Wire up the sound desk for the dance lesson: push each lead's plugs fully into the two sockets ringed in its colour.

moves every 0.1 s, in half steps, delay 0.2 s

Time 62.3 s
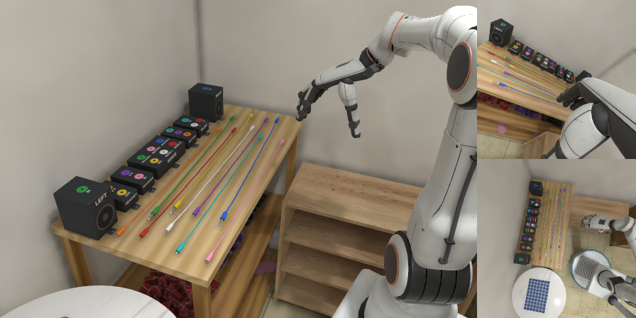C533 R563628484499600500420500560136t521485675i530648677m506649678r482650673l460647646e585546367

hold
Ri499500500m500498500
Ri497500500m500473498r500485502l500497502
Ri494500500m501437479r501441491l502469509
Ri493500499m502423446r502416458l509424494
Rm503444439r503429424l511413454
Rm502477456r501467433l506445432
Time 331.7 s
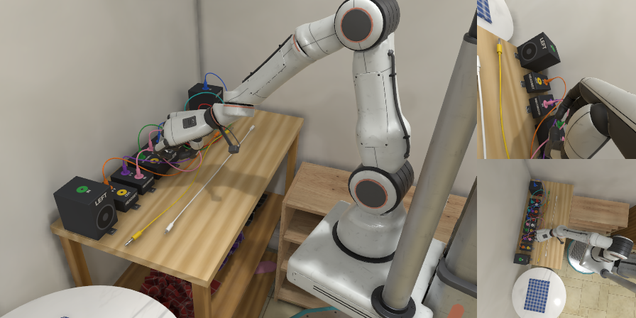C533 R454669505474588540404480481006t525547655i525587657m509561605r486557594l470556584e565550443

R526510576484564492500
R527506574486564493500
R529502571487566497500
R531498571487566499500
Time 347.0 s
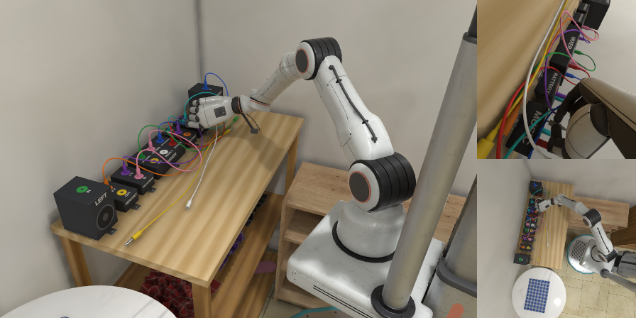C533 R458679590436536568427500431000t523553655i526578658m509565588r485562579l468560572e555587496

R503502497t503520489i504480488
R505504495t503516492i503484491m499500500l501500500
R505506497
R505508497t504519490i504481488
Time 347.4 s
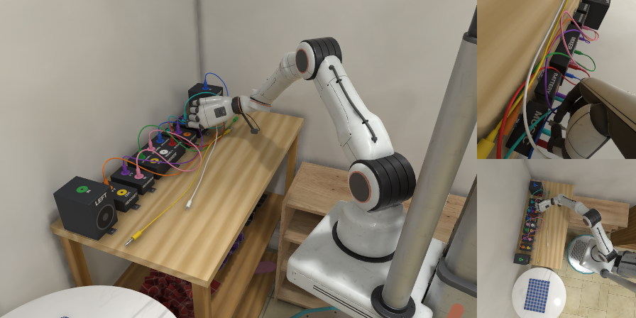C533 R458679589436536568427500431000t523554655i526578658m509564589r485562579l468560572e555587496

R503512497t505522488i505478486
R504514499t505524486i506475484m501500501
R504516499t505527484i506473482
R503520497t506529482i507471480
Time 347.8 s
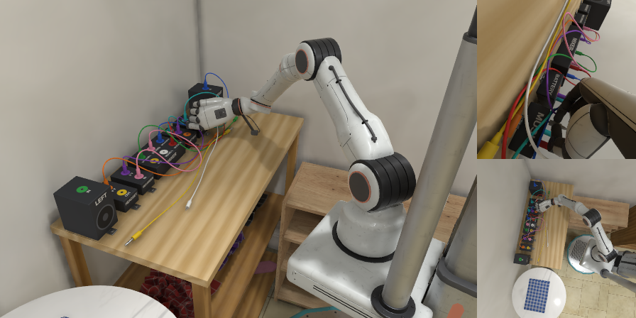C533 R458681589436536568427500431000t523554655i526578658m509564588r485562579l469560572e555588497

R505522497500500498500
R505520497
hold
hold
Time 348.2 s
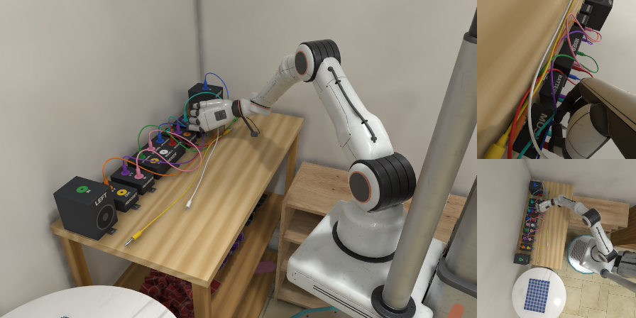C533 R458682589436535568427500431000t522555655i526579658m510564589r485562579l469560572e554589497

R503510497
R501502496
R501498496
R501496496
R503496497
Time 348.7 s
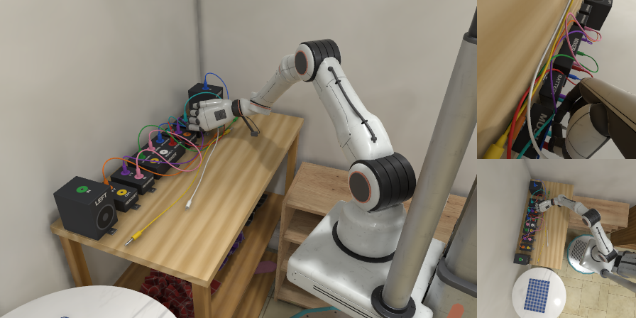C533 R458682589436536568427500432000t522554655i526578658m510564589r485562579l469560572e554589497

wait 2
R501498498t506526484i506474482m500499501r500499501l501499501
Rt504513492i503487490m499498506r500497504l501498505
Rt502498498i500502497m499498512r500498508l502497510
R503498495t501492500i499508499m499499513r500498508l501498507
R512488483t501492500i499509499m500500509l500499503
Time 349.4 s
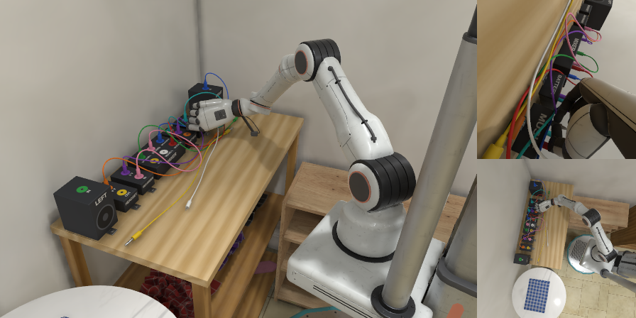C533 R458682589436536568427500431000t523554655i526578658m509563591r486560581l469559573e554589497

R521474466496498499500i499508500m500499505r500500503l500500502
R524460445485498497500i499505500m500500503r500500503l500500502
R525454424472498496500t501500500i500501500r500500503
R525454406463498492500t500501500i500498500r500500503l501500502
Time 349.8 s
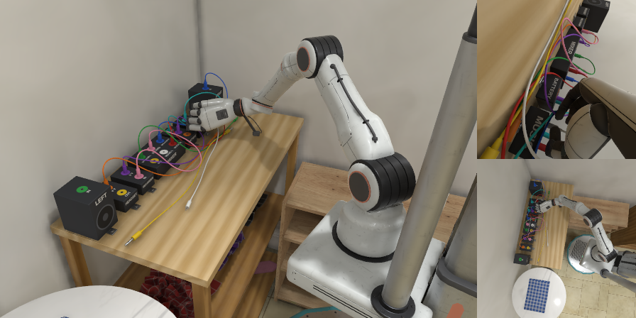C533 R461680586436537567428499431007t524547655i525587656m509562604r486558589l469556580e556585495

R526462391456500490500r500499502l501500502
R522474384450504487500r500499502
R516488385445510484500l501499501
R500506395443516483500i500499500
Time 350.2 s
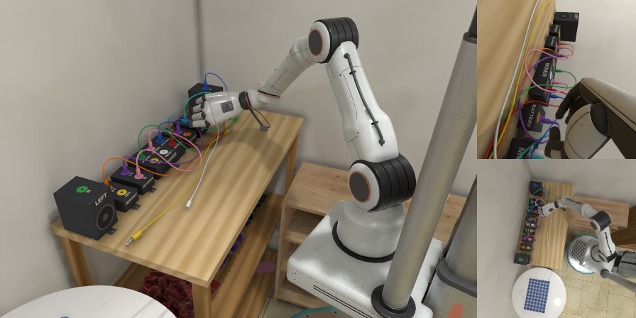C533 R467672566438556555427486433007t524547655i525588656m509562605r486558592l469556583e560570483

R488522406444522480500r500500501
R484528407444524478500
R486524407444524478500
R492522405446524480500
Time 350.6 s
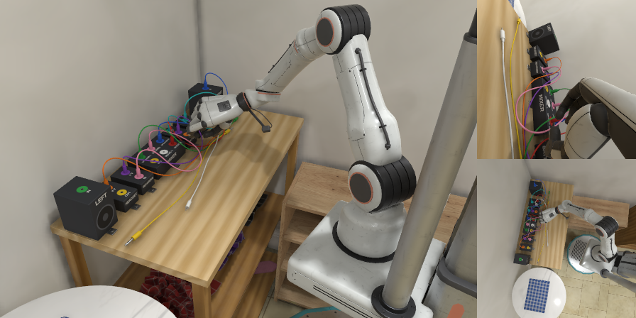C533 R468675542452581534417471452006t524547655i525587657m509562605r486557593l470555584e561562472

R495522400447526477500
R495522400447528477500
R492522403449528477500
R493520409454526480500
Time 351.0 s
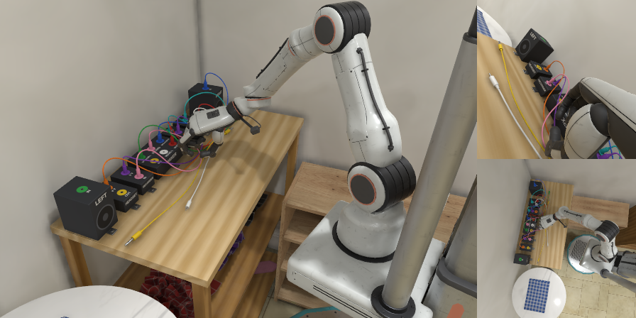C533 R467681520471596504406472481006t524547655i525587657m509562605r486557594l470555584e559559466

R495518415459524481500
R497514427463522484500
R498514437470518484500
R498514449479512489500
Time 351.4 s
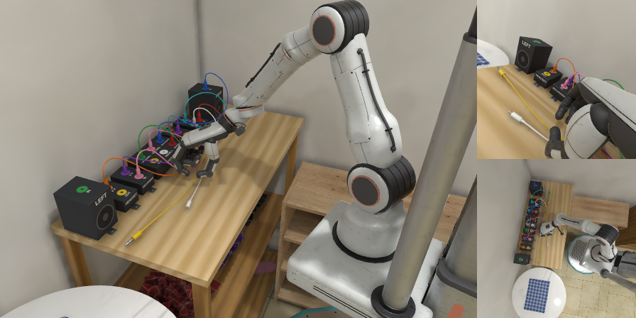C533 R466686499485596475401486508006t524547655i525587657m509562605r486557594l470555584e556558461

R497514460486508493500
R499508478491506498500
hold
R502498500500500500500
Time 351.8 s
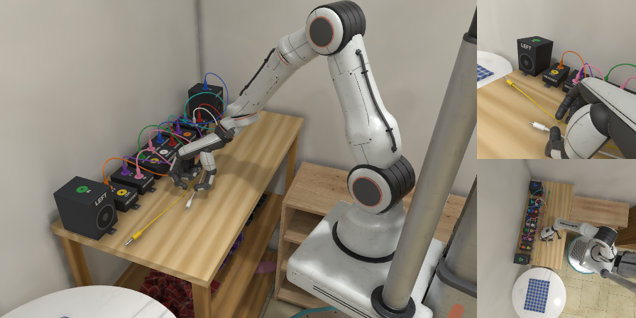C533 R466690486490591460402498520006t524547655i525587657m509562605r486557594l470555584e554558460

hold
hold
hold
hold
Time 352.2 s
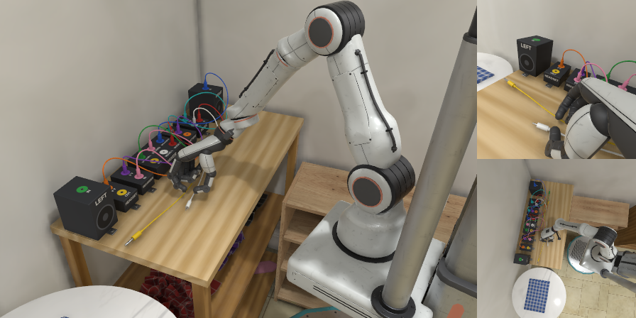C533 R466690485490590459402499521006t524547655i525587657m509562605r486557594l470555584e554558460

hold
R502498501
hold
hold
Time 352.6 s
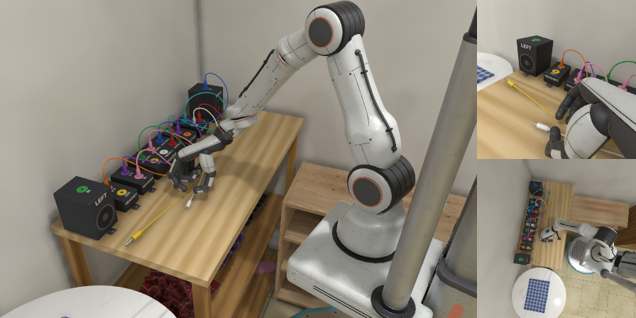C533 R466690485490591459402498521006t524547655i525587657m509562605r486557594l470555584e554558460

hold
hold
hold
hold
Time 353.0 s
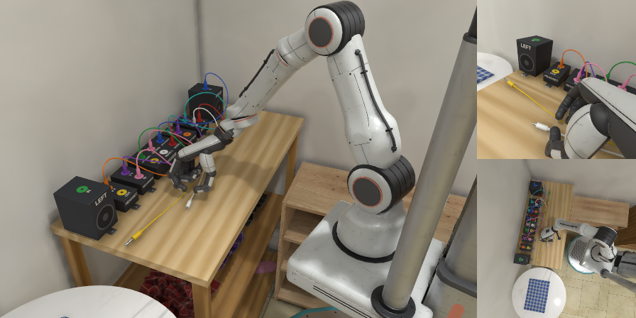C533 R466690485490591459402498521006t524547655i525587657m509562605r486557594l470555584e554558460

hold
hold
hold
hold
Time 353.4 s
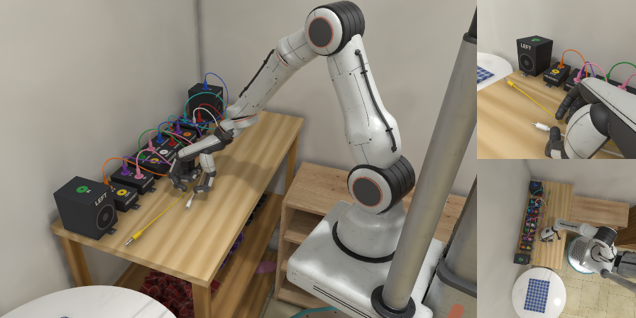C533 R466690485490591459402498521006t524547655i525587657m509562605r486557594l470555584e554558460

hold
hold
hold
hold
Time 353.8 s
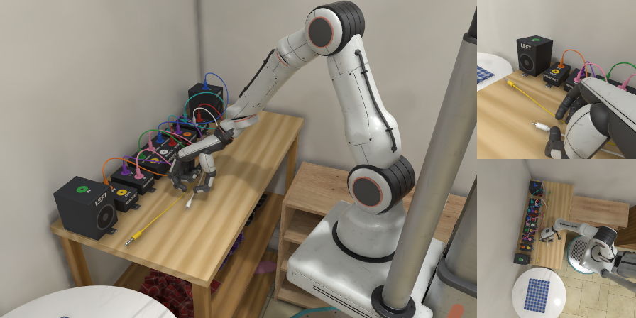C533 R466690485490591459402498521006t524547655i525587657m509562605r486557594l470555584e554558460

R501500498
R499504486
R496506472500498500500
R494508466
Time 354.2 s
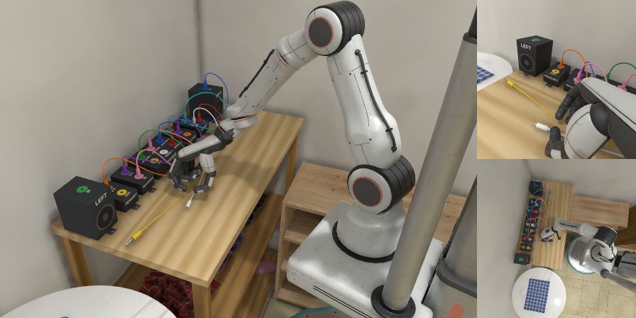C533 R466690485490591459402498521006t524547655i525587657m509562605r486557594l470555584e554558460

R495508468
R497514480
R501518494
R502520500
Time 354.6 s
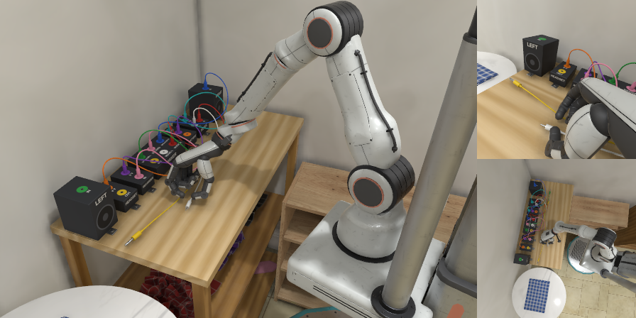C533 R464692479490591459402499520006t524547655i525587657m509562605r486557594l470555584e552558458

R502518500
R502514500
R502510500
R502506500
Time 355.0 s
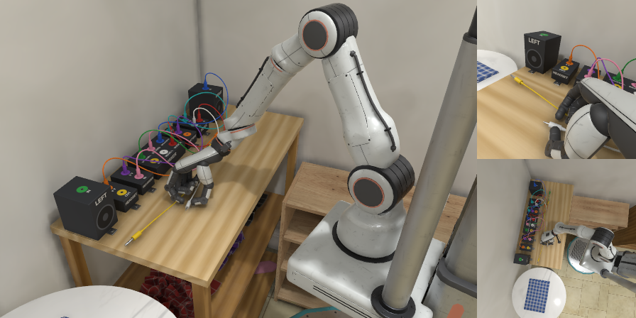C533 R464696478490591459402499520006t524547655i525587657m509562605r486557594l470555584e550560460

hold
hold
Rt499504500i500495500
R502500500
hold
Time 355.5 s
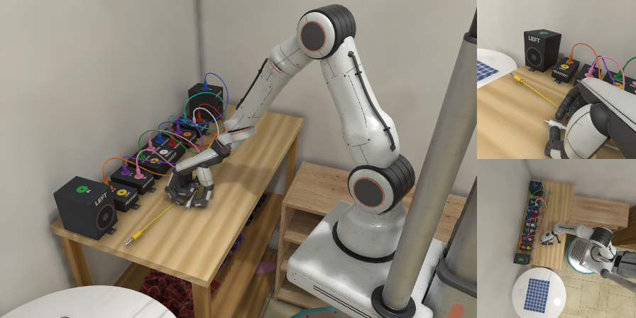C533 R464698478490591459402499520006t525547654i525587656m509562605r486557594l470555584e549560460

Rt500503500i501495500
Rt500502501i501495500
Rt500502501i501495500
Rt500501499i500497498
